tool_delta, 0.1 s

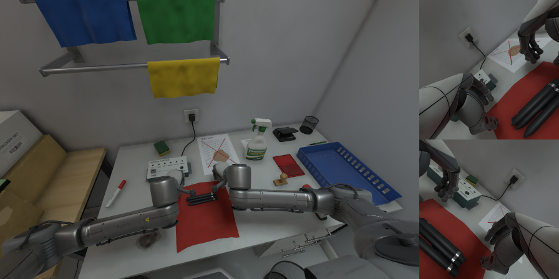R 46 637 392, -1 100 3, -34 -3 94, 33, tips 15 26 134, 24 75 135, 6 76 135, -11 76 132. L -132 634 353, -1 100 4, 6 4 -100, 34, tips 14 -25 134, 25 -76 135, 7 -76 135, -11 -76 131. Base. Head -11 43. Camera 1413, 0 68 73, 100 0 0

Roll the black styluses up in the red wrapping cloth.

R500500502500500500501t500500500i500500500m500500500r500500500 L500500502t500500500i500500500m500500500r500500500 B500500500
